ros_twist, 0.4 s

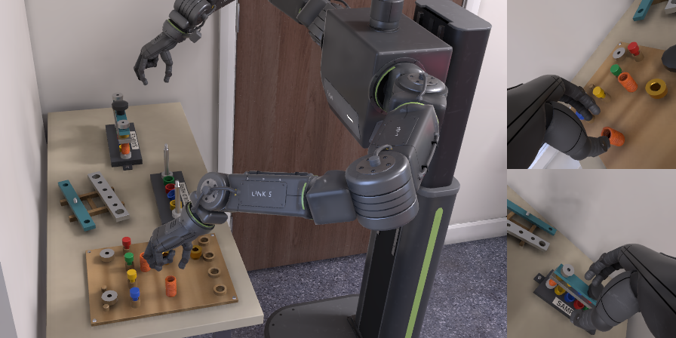R 494 -309 215, 0 0 -100, 100 0 0, 40, tips 13 13 104, 20 66 105, 5 66 105, -9 34 55, -18 32 50. L 545 226 73, 0 0 -100, -97 26 0, 29, tips 13 -18 104, 20 -60 106, 5 -60 106, -8 -34 56, -18 -33 50. Base. Camera 666 1125 856, -25 -81 -53, -96 27 4

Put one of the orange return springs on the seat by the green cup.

right_twist: {linear: {x: 0.000, y: 0.000, z: 0.000}, angular: {x: 0.00, y: 0.00, z: 0.00}}
right_gripper: {position: 0.040}
right_thumb: {thumb_x: 0.000, thumb_y: 0.000, thumb_z: 0.000}
right_index: {index_x: 0.000, index_y: 0.000, index_z: 0.000}
right_middle: {middle_x: 0.000, middle_y: 0.000, middle_z: 0.000}
right_ring: {ring_x: 0.000, ring_y: 0.000, ring_z: 0.000}
right_little: {little_x: 0.000, little_y: 0.000, little_z: 0.000}
left_twist: {linear: {x: 0.002, y: 0.006, z: -0.021}, angular: {x: 0.00, y: 0.00, z: 0.00}}
left_gripper: {position: 0.029}
left_thumb: {thumb_x: 0.000, thumb_y: 0.000, thumb_z: 0.000}
left_index: {index_x: 0.000, index_y: 0.000, index_z: 0.000}
left_middle: {middle_x: 0.000, middle_y: 0.000, middle_z: 0.000}
left_ring: {ring_x: 0.000, ring_y: 0.000, ring_z: 0.000}
left_little: {little_x: 0.000, little_y: 0.000, little_z: 0.000}
cmd_vel: {linear: {x: 0.000, y: 0.000}, angular: {z: 0.000}}
